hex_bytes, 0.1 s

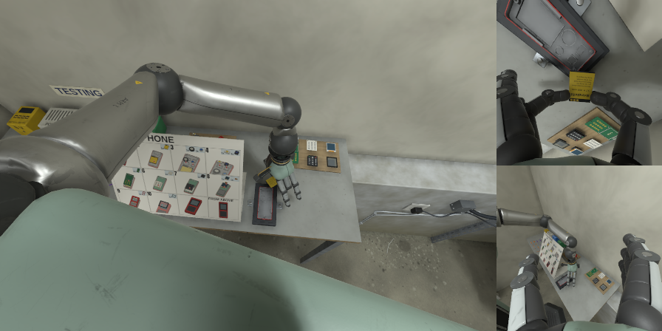R 385 200 167, -71 15 68, 69 -2 72, 126, tips 0 -75 145, 23 74 147, 0 74 147, -23 74 147. L 98 704 348, 3 100 0, -54 2 84, 27, tips 0 25 129, 23 -94 136, 0 -20 131, -23 -94 136. Base. Head 19 60. Camera 753, 0 87 50, 100 0 0

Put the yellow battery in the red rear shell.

8008008008008008000008008008008008008008008008008008008008A779A7FF7FC80D627E5C800800800800800800800800800800800800800800800800800
